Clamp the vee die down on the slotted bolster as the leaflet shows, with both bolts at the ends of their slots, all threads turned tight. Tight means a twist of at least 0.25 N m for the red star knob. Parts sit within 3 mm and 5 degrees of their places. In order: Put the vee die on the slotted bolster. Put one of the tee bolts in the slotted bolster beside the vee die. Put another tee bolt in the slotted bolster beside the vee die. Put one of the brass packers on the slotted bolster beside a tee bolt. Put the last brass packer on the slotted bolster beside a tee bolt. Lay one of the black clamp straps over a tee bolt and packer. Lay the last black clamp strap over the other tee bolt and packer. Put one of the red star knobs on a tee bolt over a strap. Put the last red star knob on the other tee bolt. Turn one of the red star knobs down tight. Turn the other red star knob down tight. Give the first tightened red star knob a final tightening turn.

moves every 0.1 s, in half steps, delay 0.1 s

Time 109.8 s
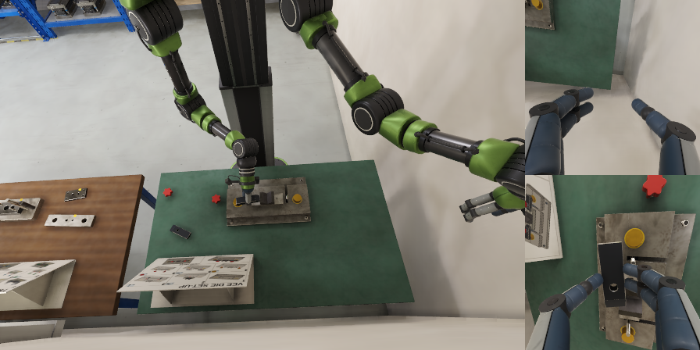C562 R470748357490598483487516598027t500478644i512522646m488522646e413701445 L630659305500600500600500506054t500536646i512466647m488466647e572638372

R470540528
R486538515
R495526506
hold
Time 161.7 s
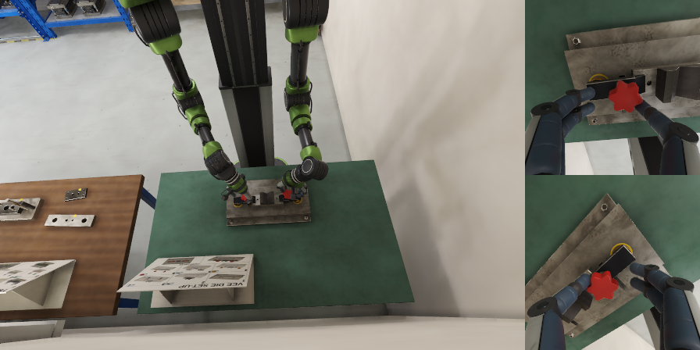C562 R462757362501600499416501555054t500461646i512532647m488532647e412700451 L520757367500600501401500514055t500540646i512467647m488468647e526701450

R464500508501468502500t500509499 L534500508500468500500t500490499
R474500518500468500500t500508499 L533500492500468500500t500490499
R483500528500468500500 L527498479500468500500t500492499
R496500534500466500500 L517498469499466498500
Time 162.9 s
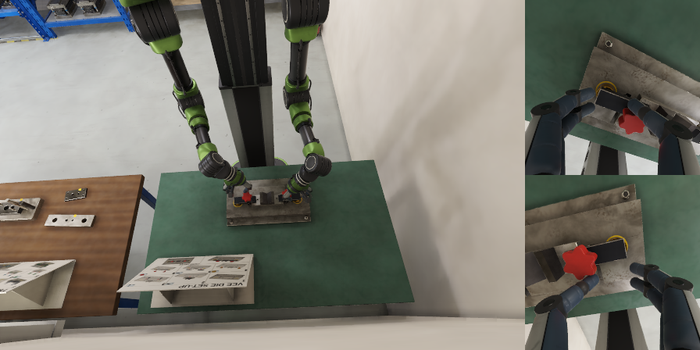C562 R461758369500600499400500504045t500470645i512532647m488532647e412700451 L523757361500600501408501461047t500532645i512467647m488468647e525701452

R517498462t500493500 L469500533
R507498457t500497500 L475500541
R497498453t500501500 L482500548t500499500
R488498455t500504500 L492500549t500496500
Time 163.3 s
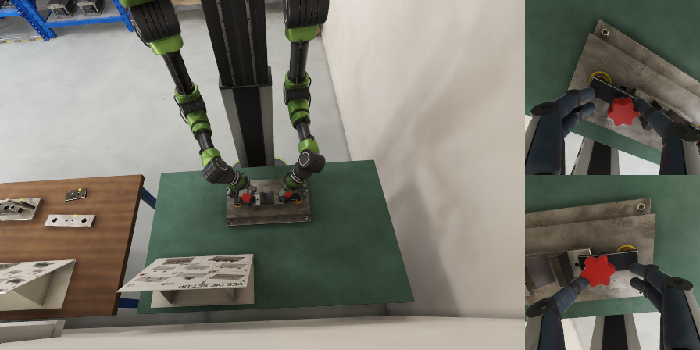C562 R464758364500600500400500497057t500458646i512532647m488532647e415701444 L518757364500600501410501457056t500541646i512467647m488468647e525700458

R480498460t500508500 L501500548500502500500t500493499
R474498469t500510499 L513500540t500490499
R469500480t500511499 L523500533t500488499
R467500494t500512499 L531500520t500488499
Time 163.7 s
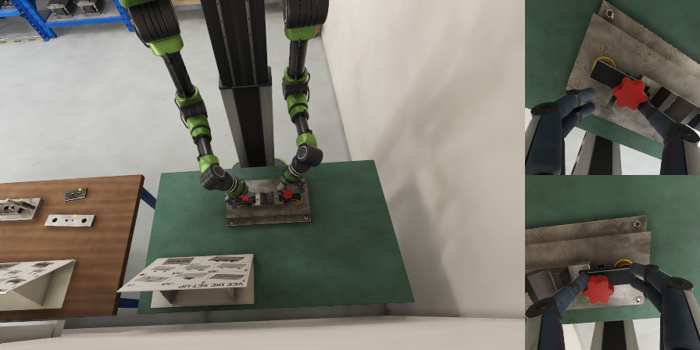C562 R462758357501600500400501497056t500459646i512532647m488532647e417701439 L518758371500600501409500458057t500542646i512467647m488468647e524699464

R464500508t500511499 L538500506t500488498
R469500521t500509499 L539498490t500489498
R475500531t500506499 L538498474
R485500539 L530498463
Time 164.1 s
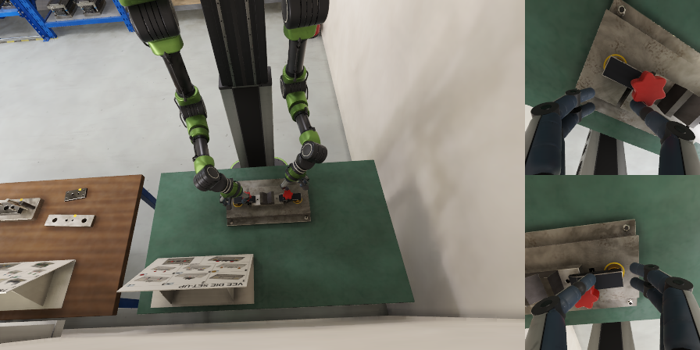C562 R457758357501600499400501498046t500469645i512532647m488532647e416701440 L522758374500600501409500458046t500531645i512467647m488468647e522699465

R494500545t500500499 L520500455t500501501
R506502547t500497500 L508500451t500505502
R517502546t500493501 L496502455t500509502
R527502540t500490502 L485500460t500512502
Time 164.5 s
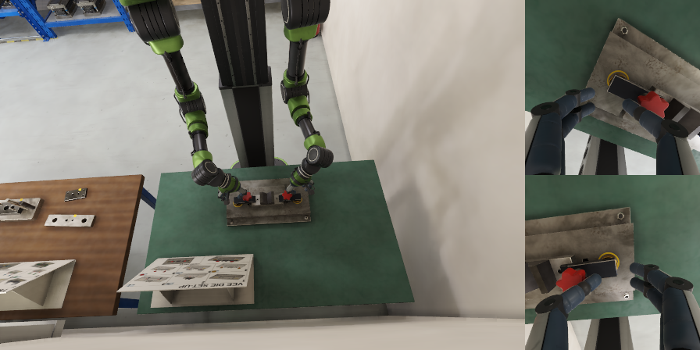C562 R455757363500600499400500498039t500476643i512532647m488532647e415701446 L527758368500600501409500458038t500522643i512467647m488468647e523700459

R533502531t500489503 L474502469t500513502
R532502519t500487503 L474500479t500513502
Rt500486502 Lt500511502
Rt500488501 L488500496t500509501
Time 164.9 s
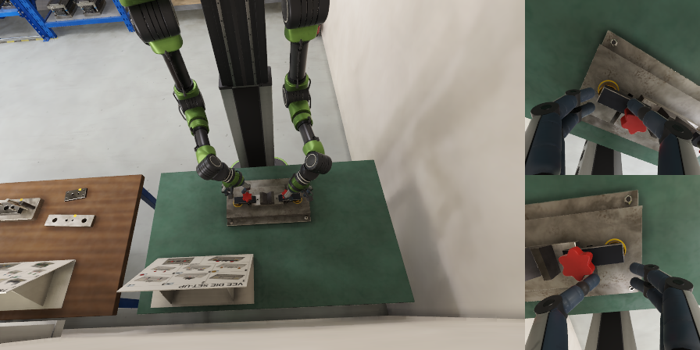C562 R459758368500600500400500497043t500472645i512532647m488532647e413701450 L524758362500600501410500457047t500532645i512467647m488468647e525701454

Rt500492501
Lt500503500
Rt500497500 Lt500501500
R503498501t500499500 Lt500499500
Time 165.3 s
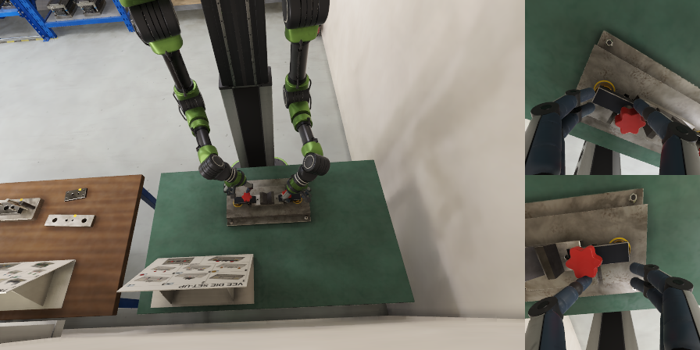C562 R461758369500600500400500497053t500462646i512532647m488532647e413701449 L523758361500600501409501458054t500539646i512467647m488468647e525701453

R509498496t500500499 L489498505t500498500
R518498490t500501500 L481498511t500498500
R521498481t500502500 L473500521t500498500
R520498472t500502500 L471500529t500498500
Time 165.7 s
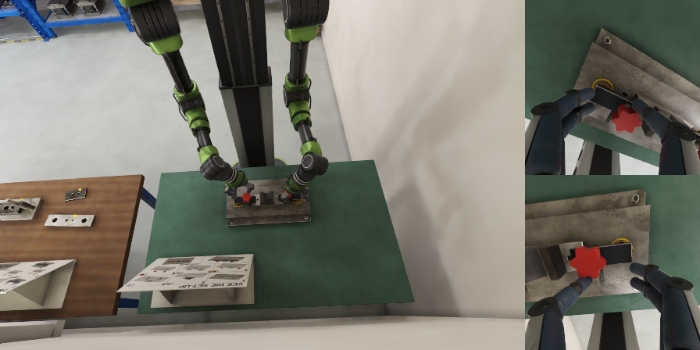C562 R462758368500600500400500497052t500463646i512532647m488532647e413701448 L521758361500600501410501457052t500537646i512467647m488468647e525701454

R513498462t500502500 L475500539t500497500
R506498455t500503500 L483500546t500496499
R493498451t500506499 L492500549t500494499
R484498455t500509499 L502502549t500491499
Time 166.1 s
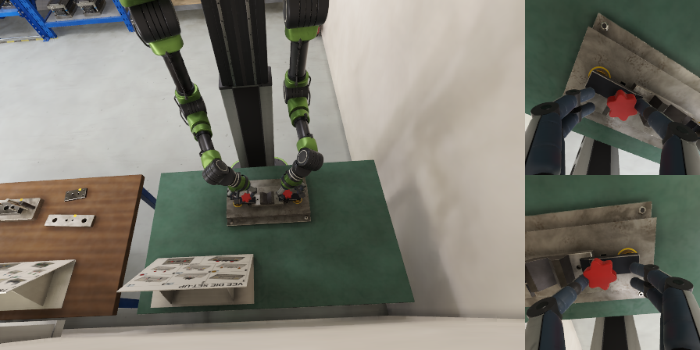C562 R465758362500600500400500497056t500459646i512532647m488532647e415701443 L517758367500600500410500457056t500541646i512467647m488468647e525700459

R475498464t500511499 L512500543t500489499
R469500475t500511499 L522500536t500487498
R466500489t500511499 L532498522t500488498
R464500500t500511498 L537498508t500488498
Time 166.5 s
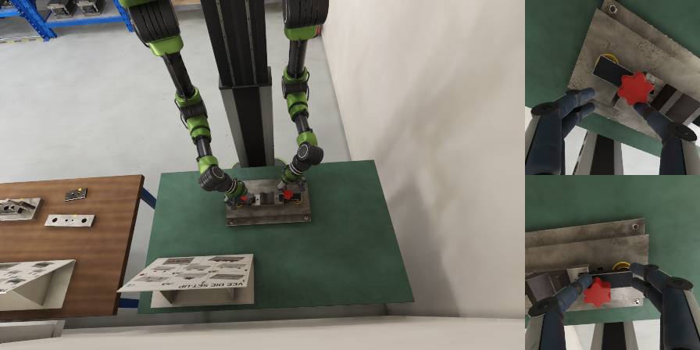C562 R461758356501600499400501497051t500464646i512532647m488532647e417701438 L519758373500600501409500458051t500536646i512467647m488468647e524699465

R466500514 L540498492
R469500526 L539498478
R478500535 L532500466t500498500
R488500542t500501500 L522500458t500502501
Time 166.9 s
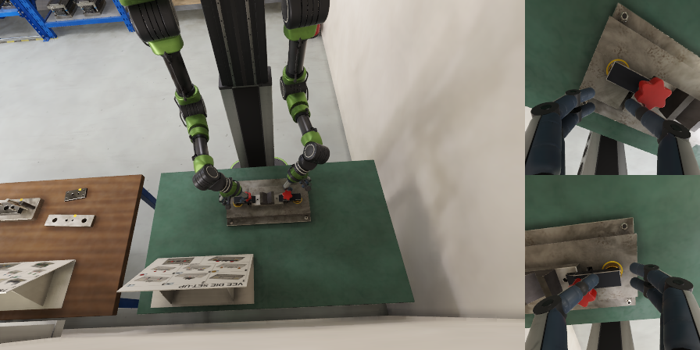C562 R456758358500600499400500498042t500473644i512532647m488532647e416701440 L524758372500600501409500458040t500525644i512467647m488468647e522699464

R498502547t500498501 L512500453t500506501
R509502549t500495501 L499500452t500509502
R520502544t500492502 L488500457t500512502
R529502536t500489502 L476500465t500514502
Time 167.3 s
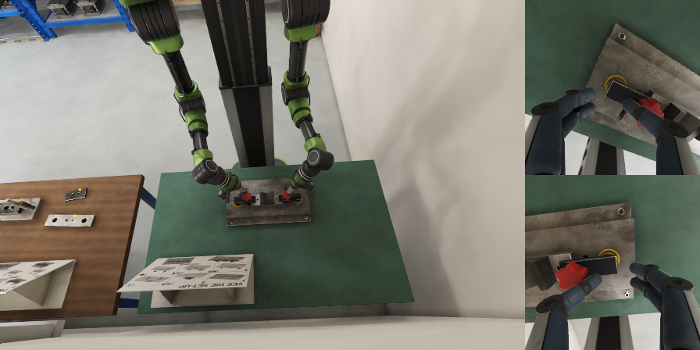C562 R456758365500600499400500498039t500476644i512532647m488532647e414701447 L526758365500600501409500458039t500524644i512467647m488468647e524700457

R533502523t500488502 L470500477t500513502
R537502511t500487502 L467502491t500512502
R535500495t500487502 L466500506t500509501
R532498483t500489501 L469500519
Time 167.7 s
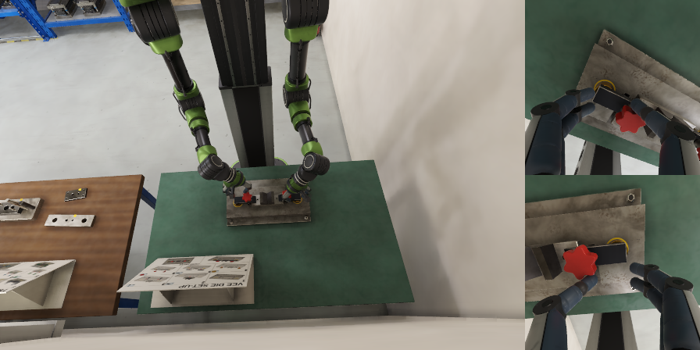C562 R460758368500600500400500497046t500469645i512532647m488532647e413701449 L522758361500600501409501458051t500536646i512467647m488468647e525701454

R524498471t500492501 L473500531t500503500
R516498463t500495500 L477500540t500501500
R506498455t500499500 L484500547t500498500
R496498455t500503500 L492500549t500495500
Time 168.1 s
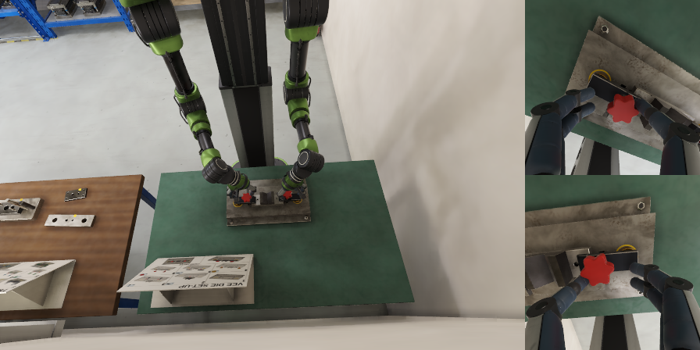C562 R464758364500600500400500497057t500458646i512532647m488532647e415701445 L518758365500600501410500457057t500542646i512467647m488468647e525700458

R487498456t500506500 L504500545t500492500
R480498463t500509499 L514500539t500490499
R472500473t500511499 L525500529t500488499
R467500484t500512499 L531500520t500489499
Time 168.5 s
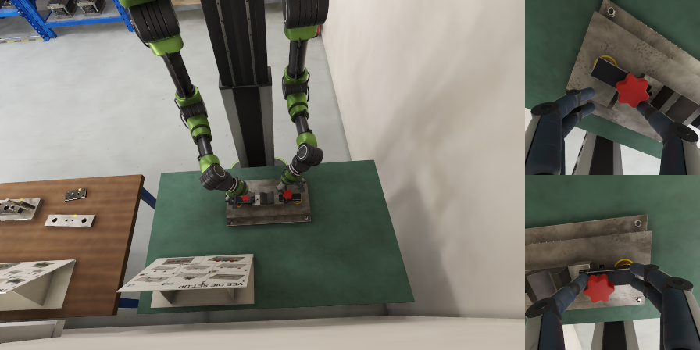C562 R463758357500600500400500497057t500458646i512532647m488532647e417701439 L518758372500600501409500458056t500540646i512467647m488468647e524699464

R466500499t500512499 L537498504500496500500t500489499
R465500512t500511499 L538498491499490498500t500490499
R471500525501494502500t500508499 L536498478499478498500t500492499
R477500530501486502500t500505499 L527498469499466498500t500496499
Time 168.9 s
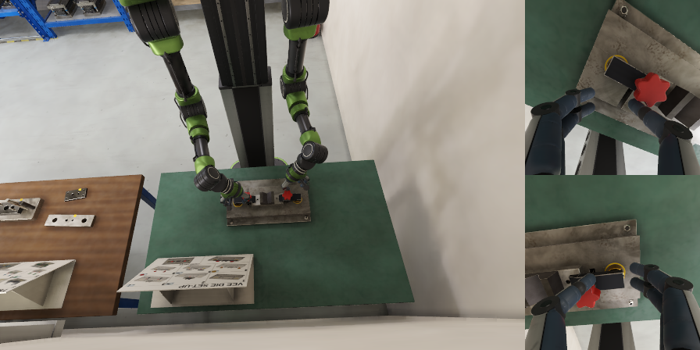C562 R457758357501600499400501498046t500469645i512532647m488532647e417701439 L523758374500600501410500456044t500528645i512467647m488468647e522699466

R488500535501474502500 L517500462499456498500t500502500
R500502539500464500500t500499500 L505500458499452498500t500506501
R512502538500456500500t500495501 L491500462499452498500t500511502
R521504534502452499500t500491502 L479500469499452498500t500514503
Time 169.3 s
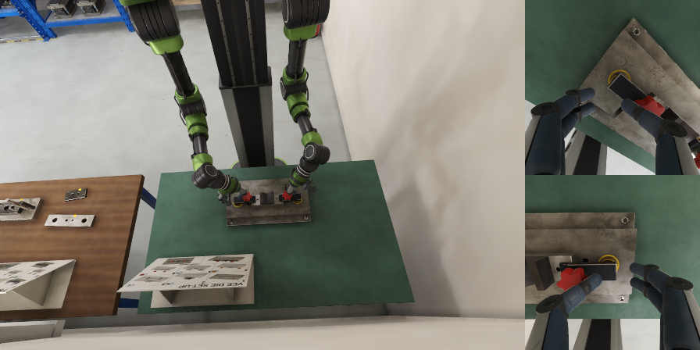C562 R455758361500600499401500484038t500477643i512532647m488532647e416701442 L526758369500600501422500437036t500520643i512467647m488468647e523699464

R529502524503452501500t500488502 L468500481500452500500t500517503
R533502514501452502500t500485503 L460502491500452500500t500519503
R530502509501452502500t500483503 L461502493500454500500t500520503
R526502506500452500500t500481503 L464502490500454500500t500516502
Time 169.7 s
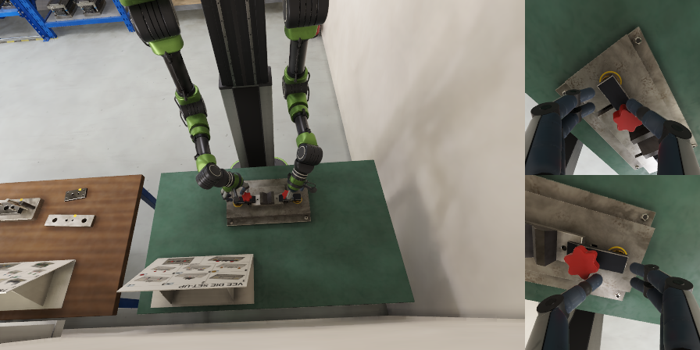C562 R459758365500600500409500459038t500477643i512532647m488532647e416701441 L522758365500600501442501419047t500531645i512467647m488468647e524699464

R530500499500454500500t500482502 L463500492500454500500t500510501
R539500493500454500500t500488501 L461500495498456501500t500499500
R545498484500454500500t500499500 L468498500498468501500t500492499
R544498482500456500500t500507500 Lt500491499
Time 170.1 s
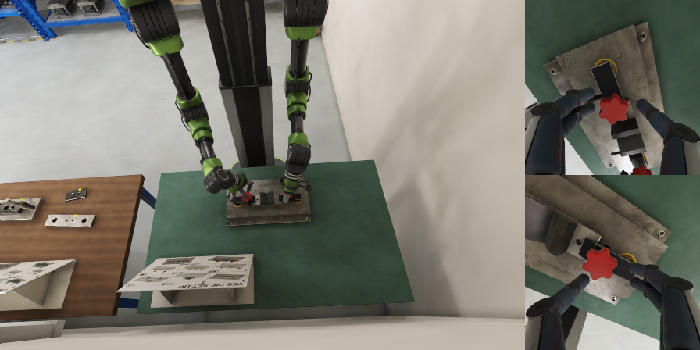C562 R464758365500600500423500437057t500457646i512532647m488532647e418701435 L516758364500600501464501407057t500542646i512467647m488468647e526699466

R529498485500468500500t500509499 Lt500493499
R514498493
hold
hold
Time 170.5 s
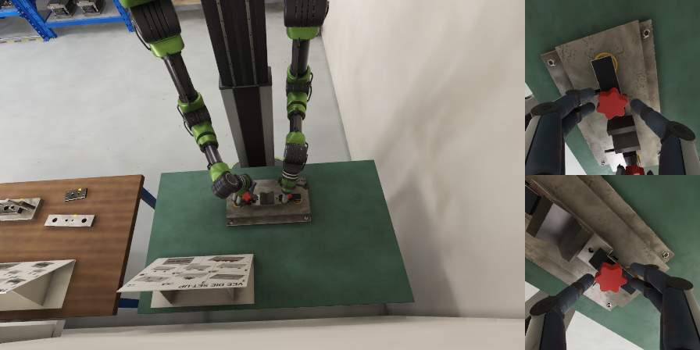C562 R468758362500600500434500424049t500466646i512532647m488532647e422700428 L514758364499600501468501405049t500534645i512467647m488468647e527699466

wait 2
L498500501
R498500501
L497500502
R498500501
hold
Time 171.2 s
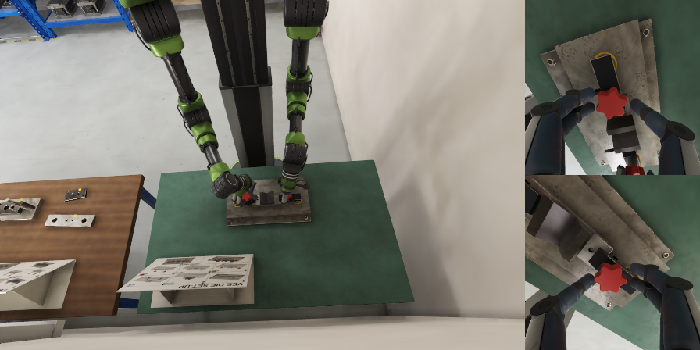C562 R468758362500600500435500424049t500466645i512532647m488532647e422699428 L514758364499600501468500405049t500533645i512467647m488468647e527699466

hold
Rt500504500i500495500m500496500 L498498501499500498500t500496500i500504500m500504500
Rt500512500i500488500m500488500 Lt500488500i500512500m500511500
Rt500509500i500492500m500492500 Lt500494500i500505500m500504500
Rt500502499i500499499m500500499 Lt500497499i500503499m500503499
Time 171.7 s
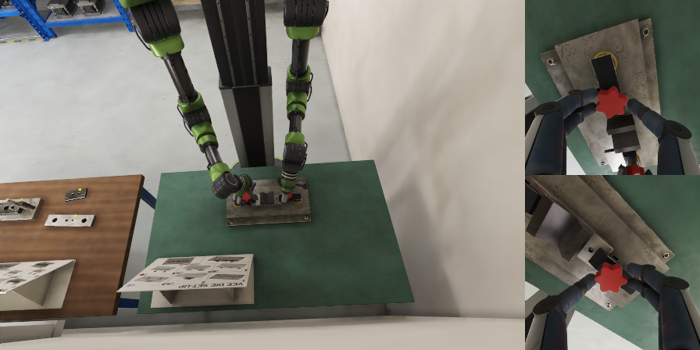C562 R468758362500600500435500424038t500470646i512526647m488526647e422699428 L514758364500600501468500405037t500527645i512473647m488472647e528699466

R499500498t500504498i500500499m500501499 L500500500t500496498i500503498m500505498
R498500497t500509497i500496498m500497498 Lt500491497i500507498m500508498
Rt500510497 L499498498499500498500
R499498498500506500500t500513497i500493498m500492499 L500498500499506498500t500490498i500508499m500510498
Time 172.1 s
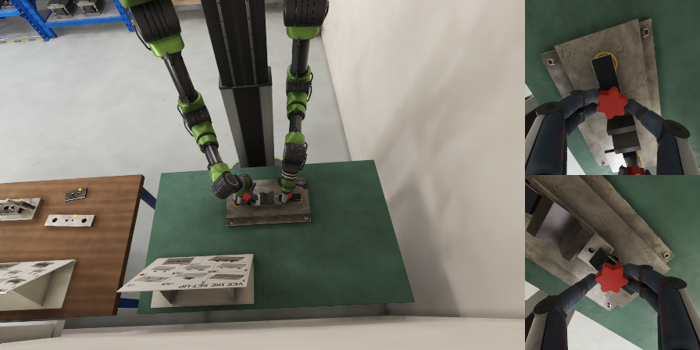C562 R469759362500600500435500424035t500471645i512523646m488524645e422699428 L514758364500600501468500405035t500526644i512474646m488473646e528699466

R499498498500536500500m500494499 L500498500499536498500
R498498497498570501500 L500498500500570500500i500509498m500511498
R496498498498598501500 L500498500498598501500m500510498
R496498498497612499500 L499498498498612501500
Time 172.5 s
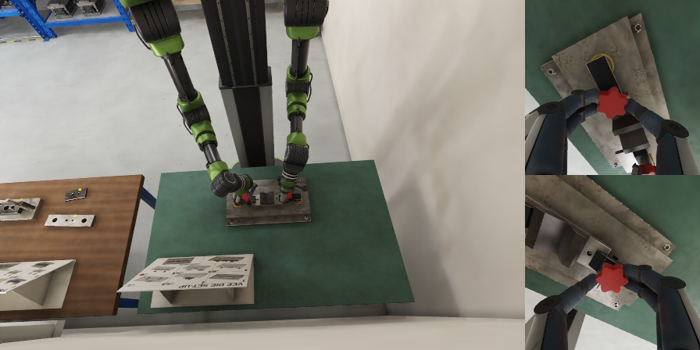C562 R469759362500600500420500440034t500472645i512522645m488523645e421700430 L514758364501600501449501414034t500525645i512475646m488474646e527699465

R496498498499616498500 L499498498498616501500
R498498497499612498500i500495499 L499498498499612503500
R498498497499582498500 L497498502499582503500
Lt500490497i500502500
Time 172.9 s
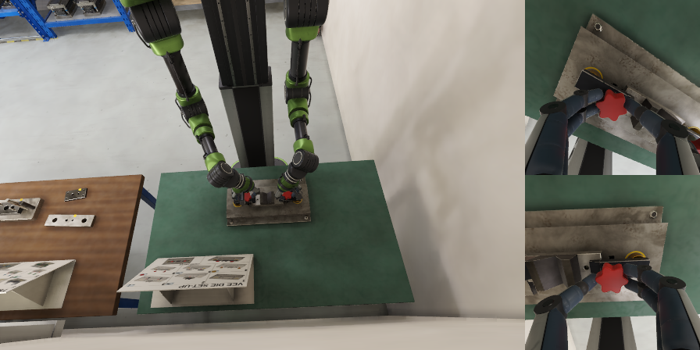C562 R469759362499600501400499497034t500472645i512522646m488523645e417701439 L514758363501600499409500459031t500525645i512479645m488475646e525700458

L495500506501520502500
R496498498497508499500
L497500507
hold
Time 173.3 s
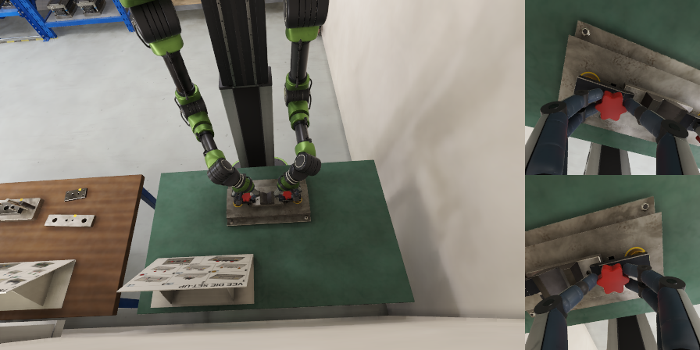C562 R469759362500600501401500510034t500472645i512522646m488524646e416701442 L514758363500600499404500471032t500525645i512479646m488474646e525701455

hold
R496498501498540501500 L497500507500526500500
R496498501498580501500 L497500507500546500500
R496498501498612501500t500513497i500495499m500492499 L497500507500544500500
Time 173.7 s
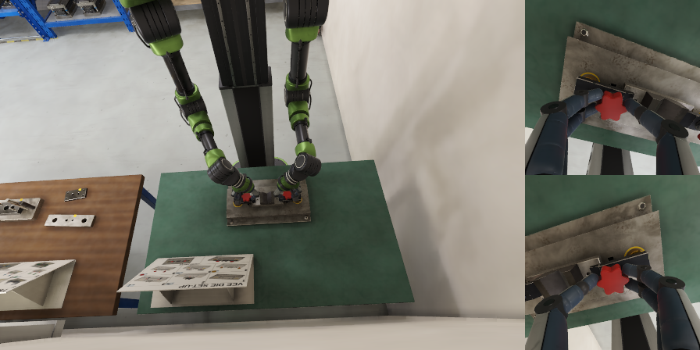C562 R469759362500600500402500520033t500473645i512521646m488524646e415701443 L514758363500600499403500477032t500525645i512478646m488473647e525701454

R498498504499618498500i500495499m500491498
R501498504498588497500m500489497 L498500511503514501500t500491497m500514496
hold
Ri500499500m500485496
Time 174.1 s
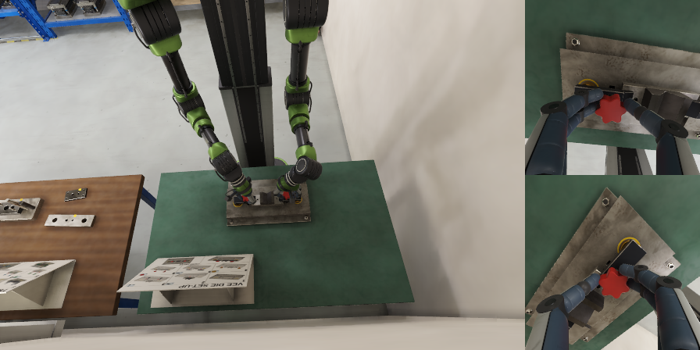C562 R468759361499600500428499569030t500475645i512517645m488527647e412701448 L514758362500600499400500492032t500524644i512479646m488471647e526701451

hold
R505498511500506500500i500501500m500486496
hold
hold
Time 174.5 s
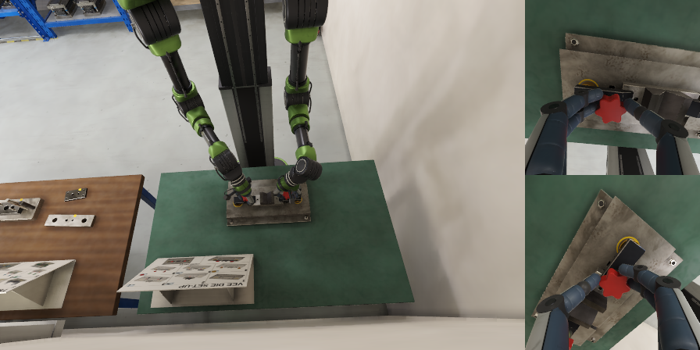C562 R468758361500600500431500572030t500475645i512517645m488528647e412701449 L514758362500600499400500492032t500524644i512479646m488471647e526701451

hold
R501498504500500500500
hold
Rm500484496
hold
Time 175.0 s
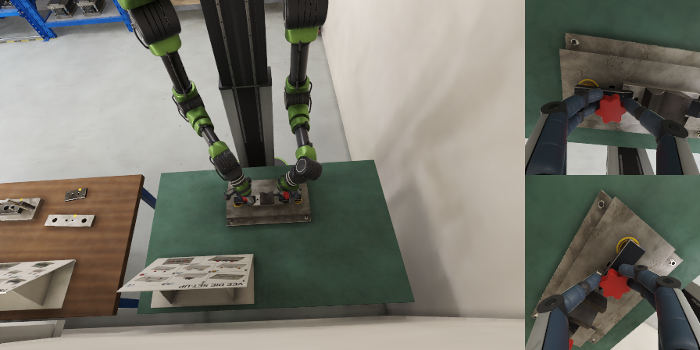C562 R467758360499600500431500572030t500475645i512517645m488528646e412701449 L514758362500600499400500492032t500524644i512479646m488472647e526701451

R501498504500500500500
hold
hold
hold
hold
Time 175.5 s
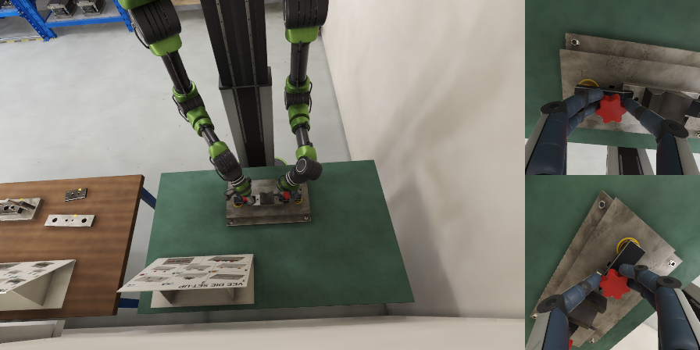C562 R467758360499600500430499571030t500475645i512518645m488528647e412701449 L514758362500600499400500492032t500524644i512479646m488472647e526701451

R501498504500500500500
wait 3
R504498509499504498500t500506499m500490498 L499498516502524499500
R506498513499506498500t500501500m500498500 L497498514502548499500
R506498515501506497500t500499500i500501500m500501500 L499500516503566501500
Rt500498500i500503500m500502500 L500500517503570501500t500492498i500503499m500511497
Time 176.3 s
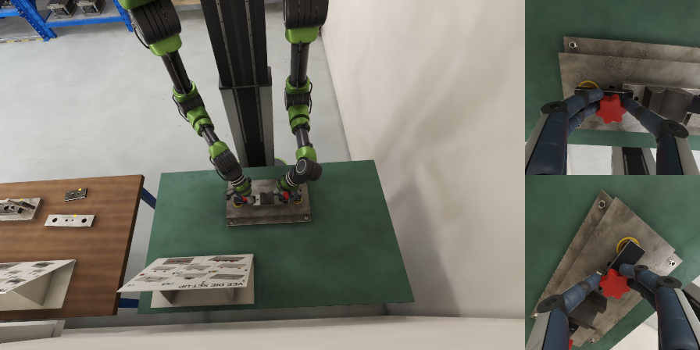C562 R467758360499600499431500572031t500475645i512518645m488528647e412701449 L514758362500600498400500502031t500524644i512479646m488473646e526701449

Rt500497500i500505500m500503500 L501500519503554501500t500492498m500509498
R505498514500496500500t500494500i500511501m500506500
R505498514500464500500t500493500i500516502m500505500
R505498511500428500500t500496500i500516502m500501500 L507500524
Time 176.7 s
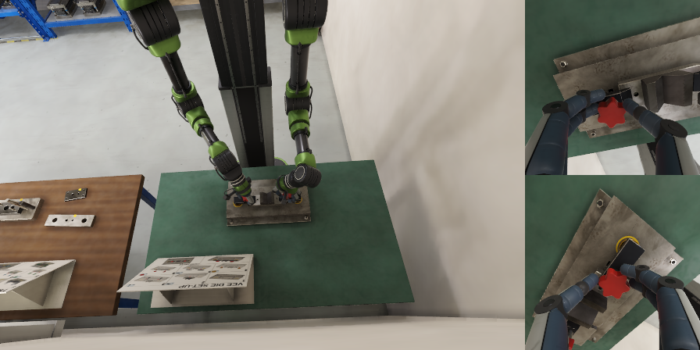C562 R467759361500600500431500573038t500471645i512521645m488532647e411701449 L513758360499600498405500531028t500523644i512482645m488475646e526701444

R503498505500400500500i500508501
R503498501499386498500i500502500
R503498498499382498500i500498500
R502498496499380498500
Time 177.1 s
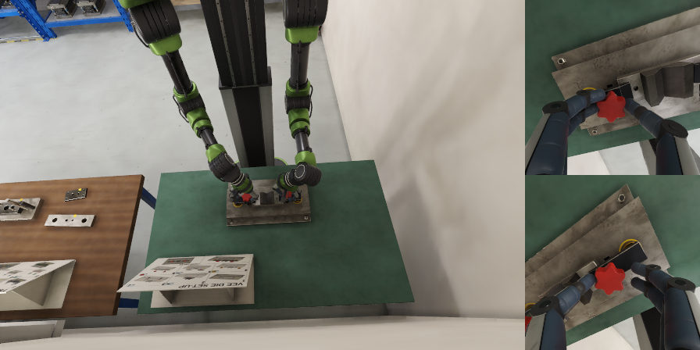C562 R468758363499600500406499535050t500467645i512534647m488533647e414701446 L513758363499600498406500534030t500524645i512482645m488474646e526701444

R502498499499380498500
R502496503502380499500
R502496503502382499500
R502496503502388499500
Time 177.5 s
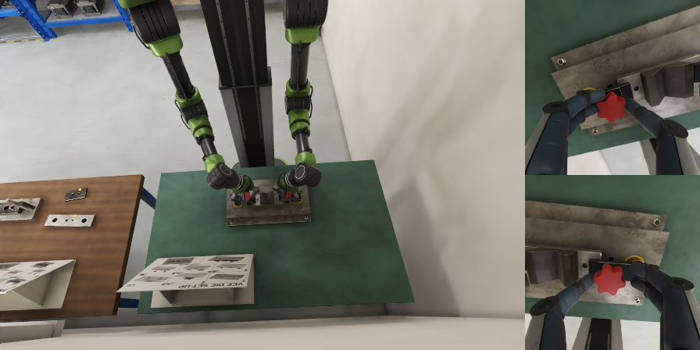C562 R468759362500600499405500469049t500466645i512532647m488533647e418701437 L513758363499600499406500534030t500524645i512482645m488474646e526701444

R501498502502418499500
hold
hold
hold
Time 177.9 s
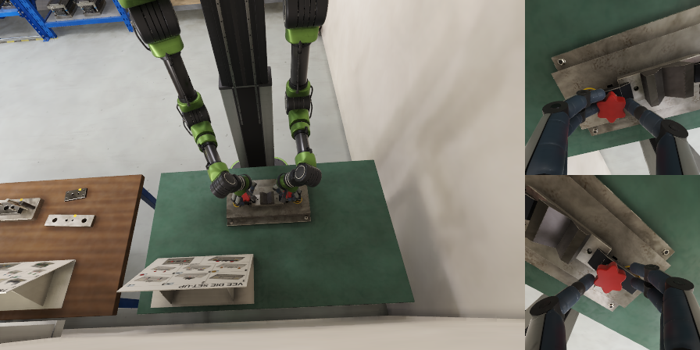C562 R468758362501600500432501427049t500466645i512532647m488533647e421700429 L513758363499600499406500535030t500524645i512482645m488474646e526701444

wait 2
L501498502500500500500
hold
Rt500501501
hold
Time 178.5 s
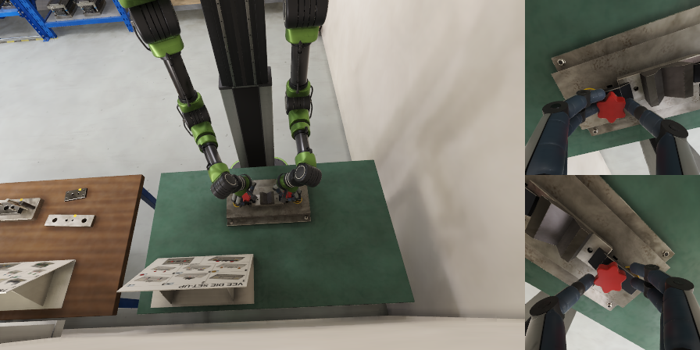C562 R468758362501600500433501426049t500466645i512532647m488533647e422700428 L513758362499600499406499535030t500524645i512482645m488474646e526701444

L499498503500500500500
hold
hold
Lt500489497i500503499m500511498
Rt500501499
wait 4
R501498502i500493500m500493500 L502500506502500499500t500494499i500502500m500507499
R501498502498498501500i500495500m500494500 L504502509502498499500t500499500i500501500m500501500
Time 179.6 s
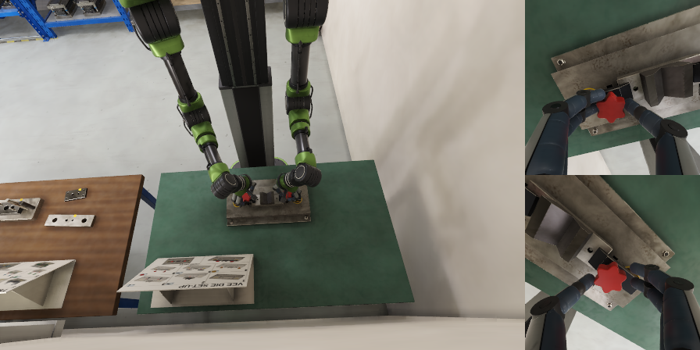C562 R468758362501600500433501426049t500467645i512532647m488533647e422700428 L513758363499600499406499535029t500524645i512482645m488474647e526701444

Rt500504499i500498499m500497499 L505502511t500501500i500499500m500499500
Rt500509499i500497499m500497499 Lt500502500i500497500m500497500
R502498503t500513497i500495498m500495498 L504502509502500499500t500503500i500496500m500496500
L501500509502494499500t500506500i500490501m500494500
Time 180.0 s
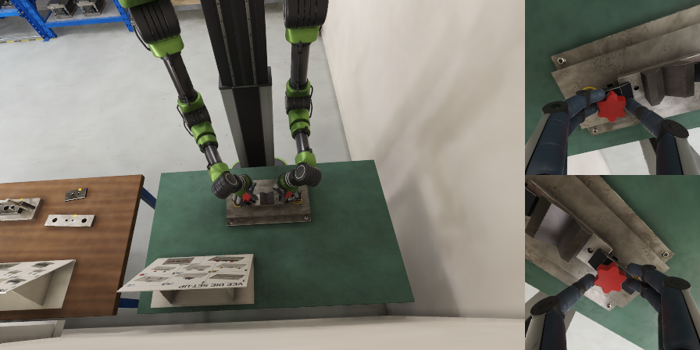C562 R468758362500600500434500425043t500468645i512528646m488528646e422700428 L513758363499600499406500534033t500526645i512481645m488472647e526701444

Rt500514497i500493499m500493499 L500500507502464499500t500507500i500488501m500496500
R500498500500506500500 L499500506500430500500t500506500i500487501
R499498498500536500500i500494499m500494499 L498498501500404500500t500502501i500492501
R499498498500568500500 L498498501500392500500i500498501
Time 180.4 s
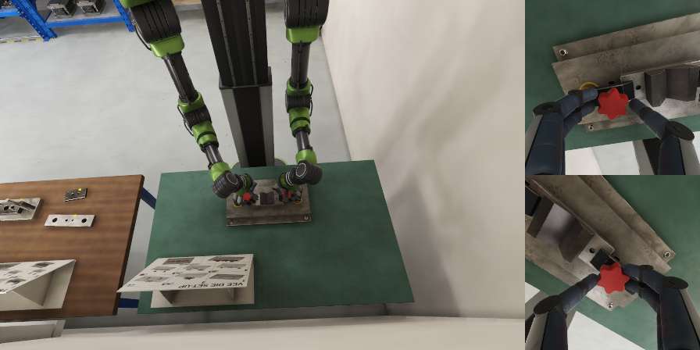C562 R469759363500600500433500425034t500472645i512524645m488524646e422700428 L514758364500600500402500519048t500533645i512469646m488468647e526701447

R497498499500594500500t500512497i500494499m500493498 L498498501498386501500i500501500
R497498502500600500500m500492498 L497498502497386499500
R496498505500576500500m500491498 L498498504497386499500
R496500508500546500500 L498496504497386499500
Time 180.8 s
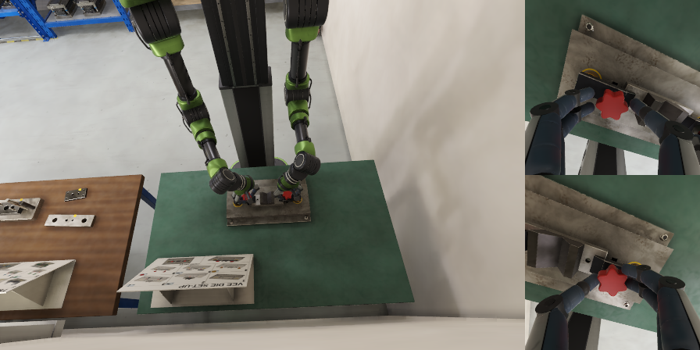C562 R469758361499600500409499459032t500474645i512520645m488525646e419700434 L514759364500600501409500459049t500533646i512467647m488467647e525700457

Ri500499500m500488497 L498498504497386499500t500500499
L495496503497392499500
R493500512 L494496502496422501500
hold
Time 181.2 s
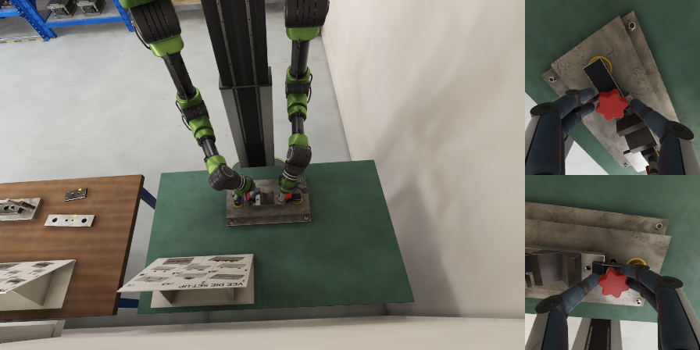C562 R470758361499600499403499476032t500474645i512519645m488527646e418701437 L514759364501600501451501413049t500533645i512467646m488467647e527699465

hold
hold
hold
hold
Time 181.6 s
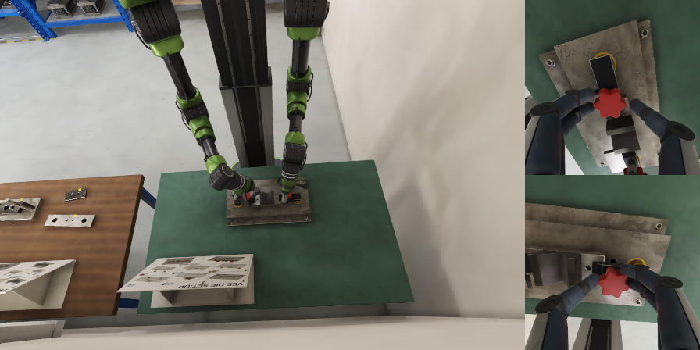C562 R470758361499600499403499476032t500474645i512519645m488527646e418701437 L514758364500600499468500405049t500533645i512467646m488467647e528699467

R498498504500500500500
hold
hold
Rm500486496
R499498503500500500500
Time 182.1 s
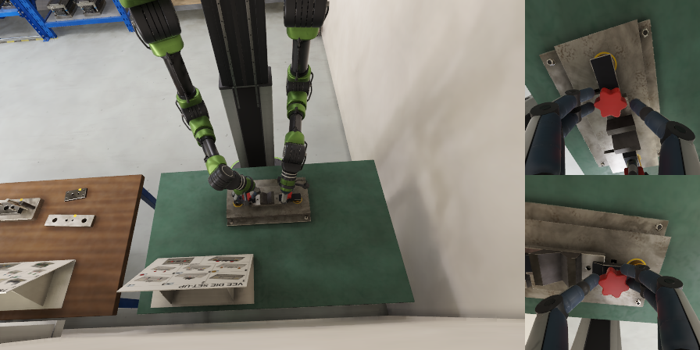C562 R470758361499600499403499475032t500474645i512519645m488527646e418701436 L514758364500600499468499405049t500533645i512467646m488467647e528699467

hold
hold
R498498504
R499498503500500500500
hold
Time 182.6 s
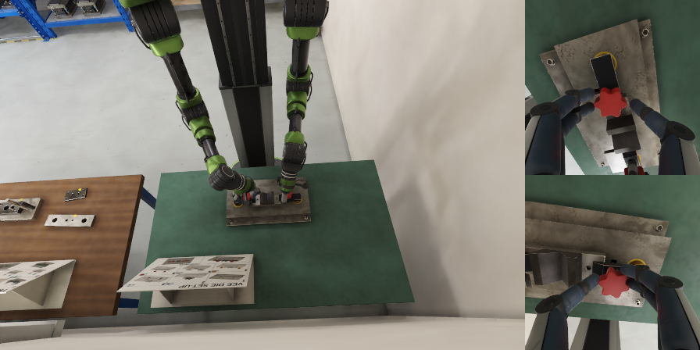C562 R470758361499600499403499474032t500474645i512519645m488527646e418701436 L514758364500600499468500405049t500533645i512467646m488467647e528699467

hold
hold
R496500508502506499500t500508498m500488497 Lt500497500i500503500m500504500
R493500515502510499500t500503499m500496499 L501500502t500489500i500511500m500512500
Rt500499500i500501500m500501500 Lt500489500i500512500
